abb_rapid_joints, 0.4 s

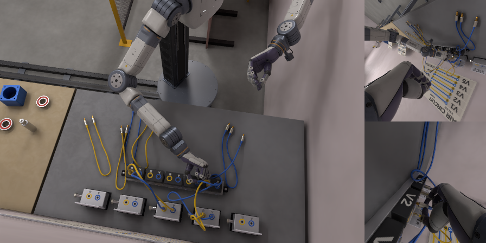R joints -8 58 8 89 50 -16 -67, 578 -620 76, 63 -68 -37, 73 68 1, 1, tips 16 36 106, 19 57 108, 6 45 62, -10 43 56, -22 42 51. L joints 101 10 -99 86 -22 18 5, 539 -248 332, 54 -84 4, 72 48 50, 0, tips 14 -46 122, 22 -51 126, 4 -49 125, -13 -51 122, -28 -53 109. Torso joints 709. Base. Camera 658 -797 1184, -26 29 -92, 76 65 -1
T_ROB_R: MoveAbsJ [-7.8,57.9,8.3,88.5,49.7,-15.7,-67.3], vmax, fine, tool0;
T_ROB_R: g_MoveTo 0.8;
T_ROB_R: Set_thumb [16.3,35.5,105.8];
T_ROB_R: Set_index [18.6,57.3,108.2];
T_ROB_R: Set_middle [6.5,45.4,62.4];
T_ROB_R: Set_ring [-10.0,43.4,55.8];
T_ROB_R: Set_little [-22.5,42.2,50.9];
T_ROB_L: MoveAbsJ [101.4,9.8,-99.2,86.4,-22.3,17.7,4.8], vmax, fine, tool0;
T_ROB_L: g_MoveTo 0.0;
T_ROB_L: Set_thumb [14.3,-46.3,122.3];
T_ROB_L: Set_index [22.1,-51.0,125.8];
T_ROB_L: Set_middle [3.7,-48.7,124.5];
T_ROB_L: Set_ring [-12.5,-51.0,121.9];
T_ROB_L: Set_little [-27.6,-53.1,109.2];
Set_torso [708.5];
Set_base [0.0,0.0,0.0];

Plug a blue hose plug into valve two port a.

T_ROB_R: MoveAbsJ [-8.2,58.2,6.0,86.3,50.9,-12.7,-67.9], vmax, fine, tool0;
T_ROB_R: g_MoveTo 0.0;
T_ROB_R: Set_thumb [20.3,55.5,92.8];
T_ROB_R: Set_index [22.6,37.3,94.2];
T_ROB_R: Set_middle [6.5,45.4,62.5];
T_ROB_R: Set_ring [-10.2,43.7,55.2];
T_ROB_R: Set_little [-22.1,42.2,50.9];
T_ROB_L: MoveAbsJ [101.4,9.3,-99.3,85.8,-22.2,17.9,4.9], vmax, fine, tool0;
T_ROB_L: g_MoveTo 0.5;
T_ROB_L: Set_thumb [18.7,-67.9,111.5];
T_ROB_L: Set_index [19.3,-34.7,118.6];
T_ROB_L: Set_middle [4.9,-43.6,121.8];
T_ROB_L: Set_ring [-12.5,-51.9,121.9];
T_ROB_L: Set_little [-27.5,-53.1,109.2];
Set_base [-0.1,0.0,0.0];
